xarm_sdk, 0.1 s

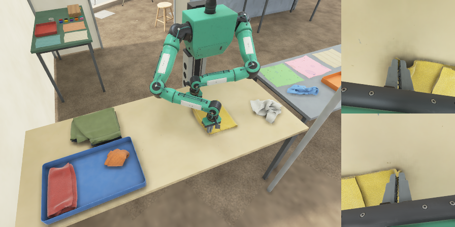R 600 -224 812, -1 -3 -100, 1 -100 3, 4. L 342 -227 817, -1 -4 -100, -1 100 -4, 3. Base. Camera 1335 -742 1870, -66 23 -72, 34 94 -2
right.set_servo_cartesian([599.5, -224.0, 812.4, 178.0, 0.4, 0.4])
right.set_gripper_position(32)
left.set_servo_cartesian([341.8, -227.2, 817.3, -177.8, -0.3, -179.6])
left.set_gripper_position(24)
base.move(0.0, 0.0, 0.0)

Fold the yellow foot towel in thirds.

right.set_servo_cartesian([598.6, -209.1, 832.3, 173.8, 0.0, 0.4])
right.set_gripper_position(0)
left.set_servo_cartesian([339.5, -209.7, 840.4, -174.0, -0.2, -179.6])
left.set_gripper_position(46)
base.move(-0.1, -0.1, 0.0)
